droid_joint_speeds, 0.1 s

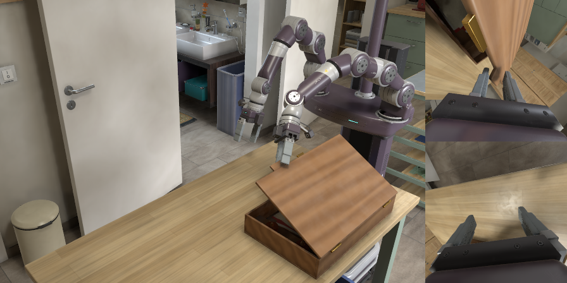R joints -1 27 21 96 2 14 -91, 549 -181 138, 38 1 -92, -92 0 -38, 94. L joints -15 49 7 62 -57 38 21, 716 132 234, 65 36 -67, 29 69 66, 33. Torso joints 775. Base. Camera 1702 842 953, -61 -64 -47, -73 69 0

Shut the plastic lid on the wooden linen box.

[0.00, 0.00, 0.00, 0.00, 0.00, 0.00, 0.00, 0.00, -0.08, 0.23, 0.09, -0.09, -0.24, -0.17, -0.08, 0.66, 0.000, 0.000, 0.000, 0.00]
